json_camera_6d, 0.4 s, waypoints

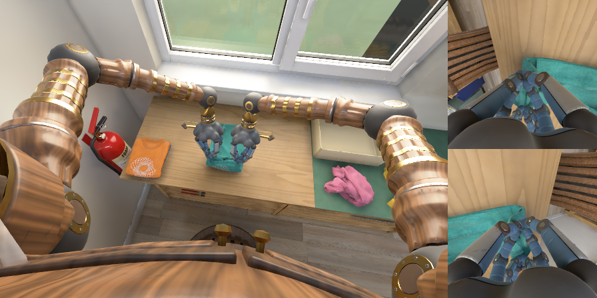R 75 44 941, -14 78 61, -79 28 -55, 0, tips 0 -7 180, 11 -1 180, -2 13 180, -18 -1 177. L -67 25 951, 0 80 59, -58 -49 65, 2, tips 0 10 182, 8 0 183, -3 -11 177, -14 -3 177. Base. Camera 1780, 0 -47 -88
{"right": {"position": [0.075, 0.044, 0.941], "rotation": [0.601, 0.554, -0.576, -0.787, 0.284, -0.548], "gripper": 0.000, "thumb": [0.000, -0.007, 0.180], "index": [0.011, -0.001, 0.180], "middle": [-0.002, 0.013, 0.180], "ring": [-0.018, -0.001, 0.177]}, "left": {"position": [-0.067, 0.025, 0.951], "rotation": [-0.814, 0.343, -0.468, -0.580, -0.486, 0.654], "gripper": 0.002, "thumb": [0.000, 0.010, 0.182], "index": [0.008, 0.000, 0.183], "middle": [-0.003, -0.011, 0.177], "ring": [-0.014, -0.003, 0.177]}, "base": [0.000, 0.000, 0.000]}

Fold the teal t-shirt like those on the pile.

{"right": {"position": [0.081, 0.013, 0.959], "rotation": [0.602, 0.530, -0.597, -0.786, 0.263, -0.559], "gripper": 0.000, "thumb": [0.000, 0.021, 0.160], "index": [-0.030, 0.000, 0.148], "middle": [0.000, -0.028, 0.149], "ring": [0.015, 0.000, 0.153]}, "left": {"position": [-0.060, -0.006, 0.969], "rotation": [-0.812, 0.322, -0.487, -0.584, -0.463, 0.667], "gripper": 0.000, "thumb": [0.000, -0.023, 0.159], "index": [-0.040, 0.000, 0.148], "middle": [0.000, 0.024, 0.151], "ring": [0.019, 0.000, 0.153]}, "base": [0.000, 0.000, 0.000]}
